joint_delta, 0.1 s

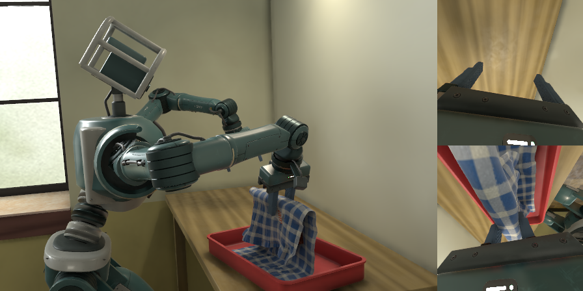R joints 130 80 -122 109 -60 83 -77, 385 -321 152, 0 41 -91, -97 -23 -10, 32. L joints 132 56 -125 114 -81 73 -48, 459 261 161, 27 0 -96, 95 -18 27, 110. Torso joints 260. Base. Camera 17 -1373 460, 21 97 -13, 98 -22 -5

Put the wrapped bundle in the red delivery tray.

R425432494439509424461496 L500500500500501501499500 B500500500
